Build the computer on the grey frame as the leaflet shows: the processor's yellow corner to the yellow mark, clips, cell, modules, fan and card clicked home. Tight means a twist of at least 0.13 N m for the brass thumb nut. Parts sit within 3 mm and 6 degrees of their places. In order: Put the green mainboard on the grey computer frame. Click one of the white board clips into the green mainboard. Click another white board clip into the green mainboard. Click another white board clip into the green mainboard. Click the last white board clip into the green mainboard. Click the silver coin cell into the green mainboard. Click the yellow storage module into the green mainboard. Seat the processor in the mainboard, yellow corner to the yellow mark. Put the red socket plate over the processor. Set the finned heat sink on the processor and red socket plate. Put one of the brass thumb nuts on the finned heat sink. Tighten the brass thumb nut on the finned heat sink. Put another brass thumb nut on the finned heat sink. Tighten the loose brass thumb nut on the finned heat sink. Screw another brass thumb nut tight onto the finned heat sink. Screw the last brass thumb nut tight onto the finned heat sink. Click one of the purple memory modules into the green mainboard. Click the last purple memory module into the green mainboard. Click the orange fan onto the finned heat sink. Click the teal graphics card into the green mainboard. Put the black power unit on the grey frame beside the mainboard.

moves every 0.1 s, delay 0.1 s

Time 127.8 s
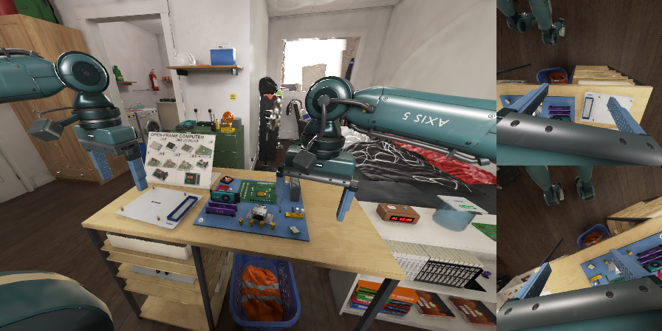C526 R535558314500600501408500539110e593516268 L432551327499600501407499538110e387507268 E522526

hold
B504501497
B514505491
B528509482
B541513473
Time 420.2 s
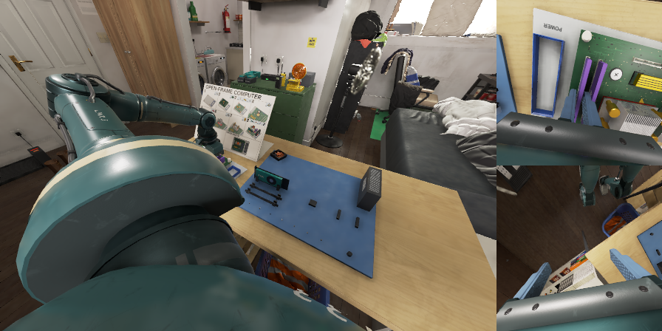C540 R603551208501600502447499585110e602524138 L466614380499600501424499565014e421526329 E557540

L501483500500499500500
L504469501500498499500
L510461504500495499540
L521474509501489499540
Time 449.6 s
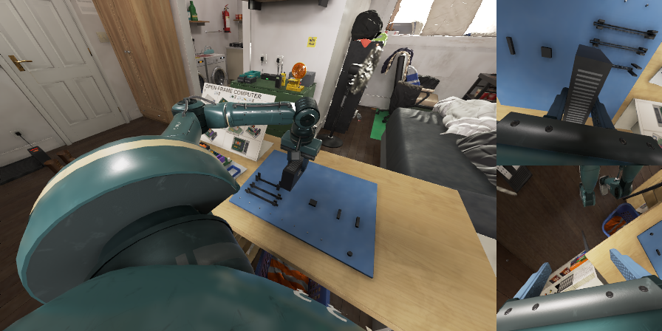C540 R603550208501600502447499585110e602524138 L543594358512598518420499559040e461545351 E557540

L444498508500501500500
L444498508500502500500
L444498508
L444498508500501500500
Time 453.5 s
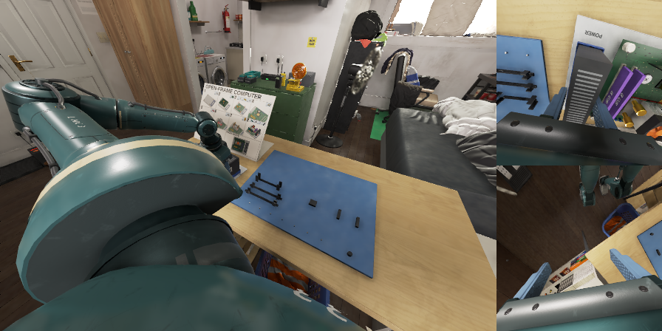C540 R603551208501600502447499585110e602524138 L479607369513598517424499564050e413527319 E557540

L500498500
L500489499
L500477499
L500462497e493499489
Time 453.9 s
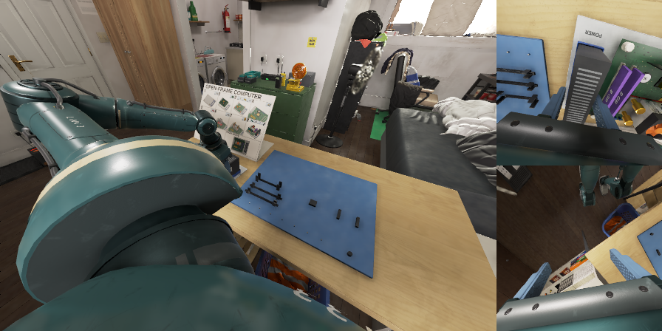C540 R603551208501600501447499585110e602524138 L479604368513598517424499564050e412526318 E557540

L501452491500500500535e492501487
L503458474
L506469459
L506479456
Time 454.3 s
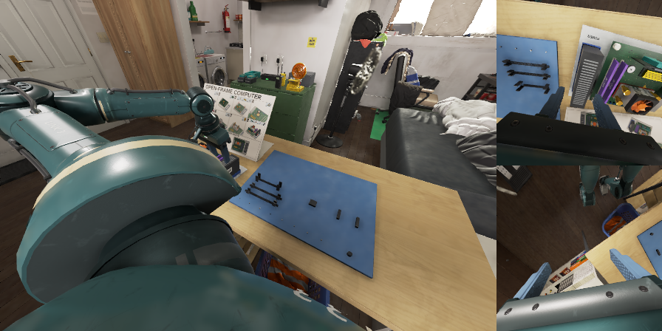C540 R603551208501600501447499585110e602524138 L479588363514598518423499564059e409526312 E557540

L505485461
L504491471
L502495482
L501498492
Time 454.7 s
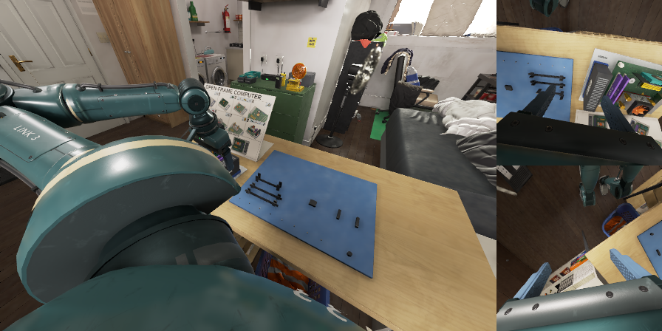C540 R603551208501600501447499585110e602524138 L481581347513597518423499564085e406524305 E557540

hold
hold
L500500500
hold
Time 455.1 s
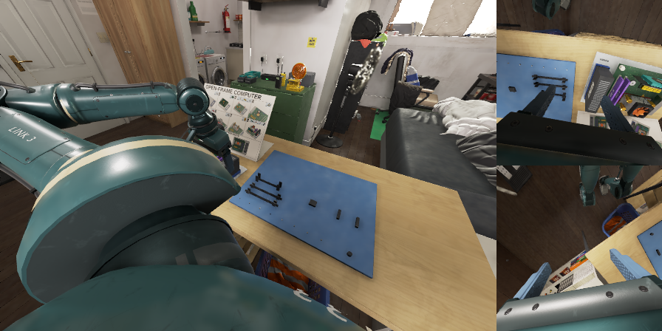C540 R603551208501600501447499585110e602524138 L482580345513598517423499564085e406524304 E557540

hold
hold
hold
hold
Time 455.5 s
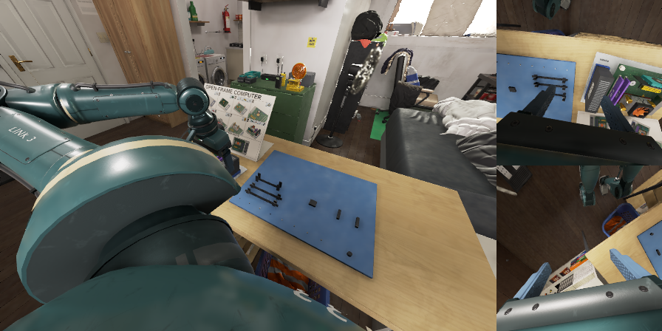C540 R603551208501600502447499585110e602524138 L482580345513598517423499564085e406524304 E557540

hold
hold
hold
hold
